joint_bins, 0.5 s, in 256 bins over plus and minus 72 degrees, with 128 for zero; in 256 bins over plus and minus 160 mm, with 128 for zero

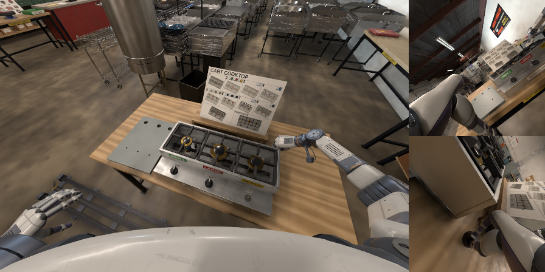R joints 36 52 -50 55 111 -54 -105, 566 -428 830, 25 -6 -97, 26 96 0, 2, tips 15 33 125, 16 56 126, 7 45 63, -10 43 56, -22 42 51. L joints -49 11 63 112 123 -77 -85, 208 440 1011, 56 -32 -76, -66 38 -65, 96, tips 15 12 123, 21 -106 124, 4 -106 125, -13 -107 121, -28 -104 102. Torso joints 818. Base. Head 0 52. Camera 124 1 1523, 62 0 -79, 0 -100 0

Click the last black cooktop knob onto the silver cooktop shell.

122 139 126 150 119 151 166 0 127 126 129 127 131 129 128 128 128 128 128 128 129 128 129 128 128 128 128 128 128 128 255 128 128 128 128 128 128 128 128 128 128 128 128 128 128 128 128 128 128 128 128 128
